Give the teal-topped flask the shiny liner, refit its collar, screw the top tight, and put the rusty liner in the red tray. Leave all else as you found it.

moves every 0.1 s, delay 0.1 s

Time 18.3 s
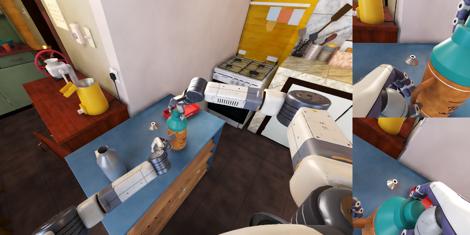C542 R499616383500600500433500574055t513513624i524583625m506584625r491541557l478541552e590562329 L486650363546571554576500435019t515471624i521437625m504437625r488436622l472434609e422617266 E479543

R502505501499458500500
R502506501499457500500t505541488r500502499l500500499 L499501501
R502506501499454500500e478506510 Lt499497500
R501506500500451500500e469504514
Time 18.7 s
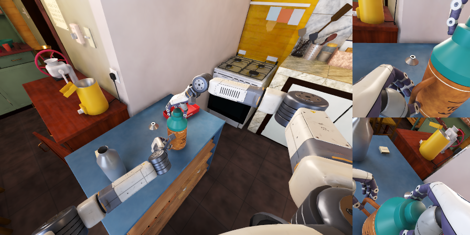C542 R499616383500600500403500525055t512512624i524582625m507584625r490542556l478542551e588564330 L486650363546571554576500435017t515469624i521437625m504437625r488436622l472434609e422616266 E479543

R501505500500448499500
R501505500500444499500t506541488m499477494
R500506500499441499500
R500506500499440499500
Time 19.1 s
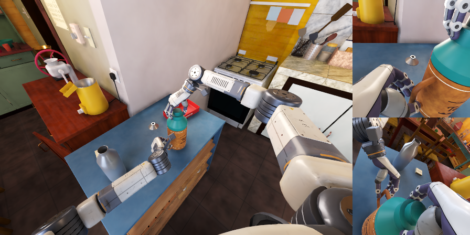C542 R499616383500600501415500447055t513512624i524582625m506583625r490543556l478542551e565565338 L486649363546571554576500435017t515469625i521437625m504437625r488436622l472434609e422616266 E479543

R500505500499449499500t507542488 Lt499498499
R500505499499469499500
R500505499499488499500 Lt499499499
hold
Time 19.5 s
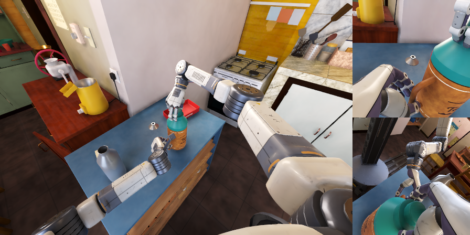C542 R499615383500600500456500410056t516511624i524581625m506582625r490543556l478542551e549563340 L486649363546571554576500435017t515468624i521437625m504437625r488436622l472434609e422616265 E479543

R502505500t503543488m499480495
Rt502537491i498482497m500483496
R501504500t501516499i499492500m500492499
R501502500t500499500i500501500m501500500 Lt501500500
